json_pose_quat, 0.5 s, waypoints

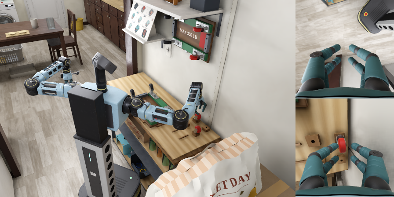R 413 -554 124, 20 -14 -97, 77 -59 24, 30, tips 18 -23 131, 19 23 131, -19 23 131, -19 -23 131. L 231 448 165, 0 0 -100, -75 -66 0, 19, tips 18 17 131, 19 -18 131, -19 -18 131, -19 17 131. Base. Camera -942 -755 1129, 75 34 -57, 41 -91 1
{"right": {"position": [0.413, -0.554, 0.124], "rotation": [0.106, 0.889, 0.443, 0.057], "gripper": 0.030, "thumb": [0.018, -0.023, 0.131], "index": [0.019, 0.023, 0.131], "middle": [-0.019, 0.023, 0.131], "ring": [-0.019, -0.023, 0.131]}, "left": {"position": [0.231, 0.448, 0.165], "rotation": [0.001, -0.911, 0.413, 0.001], "gripper": 0.019, "thumb": [0.018, 0.017, 0.131], "index": [0.019, -0.018, 0.131], "middle": [-0.019, -0.018, 0.131], "ring": [-0.019, 0.017, 0.131]}, "base": [0.000, 0.000, 0.000]}

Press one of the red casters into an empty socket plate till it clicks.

{"right": {"position": [0.412, -0.556, 0.124], "rotation": [0.108, 0.881, 0.456, 0.058], "ring": [-0.019, -0.024, 0.131]}, "left": {"gripper": 0.018}}
